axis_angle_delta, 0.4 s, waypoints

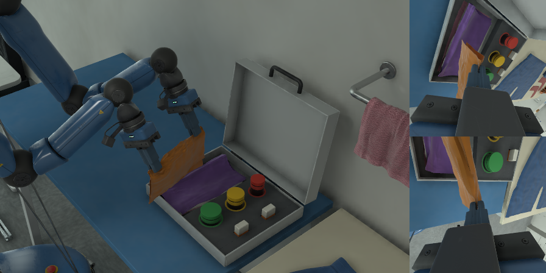R 555 15 194, 43 -17 -89, 82 -33 46, 3. L 624 191 193, 42 -17 -89, 83 -33 46, 2. Base. Camera 926 -1102 1198, -16 77 -61, 98 21 0

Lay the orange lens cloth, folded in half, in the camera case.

right position: 7.9 3.5 -1.5; rotation: 0.05 0.07 -1.00 16.1; gripper: 0.5
left position: 12.6 1.0 -1.4; rotation: 0.03 0.05 -1.00 15.8; gripper: 0.3
base: 0.0 0.0 0.0
